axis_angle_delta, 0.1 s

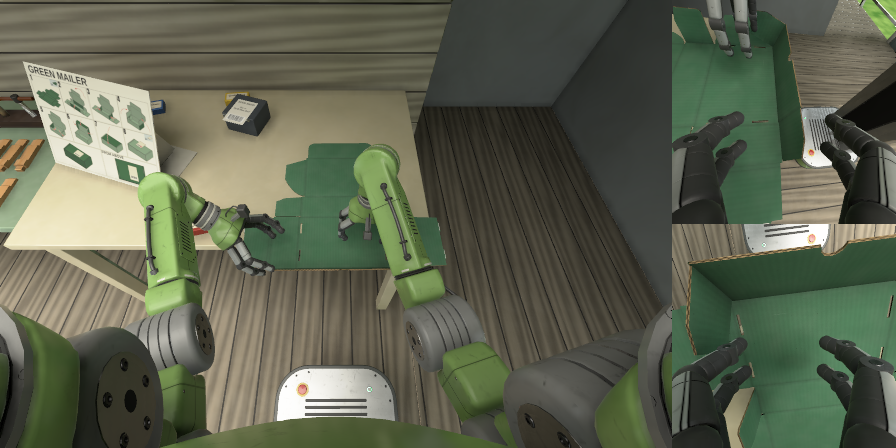R 483 -73 870, -1 3 -100, 8 100 2, 80, tips 19 -48 146, 18 48 146, -18 48 146, -18 -48 147. L 416 158 903, -15 -70 -69, -99 10 11, 90, tips 19 53 147, 18 -53 147, -18 -53 147, -18 53 147. Base. Head 0 59. Camera 99 0 1556, 51 0 -86, 0 -100 0

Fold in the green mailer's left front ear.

right position: 0.3 1.6 -3.8; rotation: -0.26 -0.12 0.96 4.5; gripper: 8.0; thumb: 0.0 0.0 0.0; index: 0.0 0.0 0.0; middle: 0.0 0.1 0.0; ring: 0.0 0.0 -0.1
left position: 0.0 0.0 -0.1; rotation: 0.47 -0.21 -0.86 0.2; gripper: 9.1; index: 0.0 0.0 0.0; middle: 0.0 0.0 0.0; ring: 0.0 0.0 0.0
base: 0.0 0.0 0.0
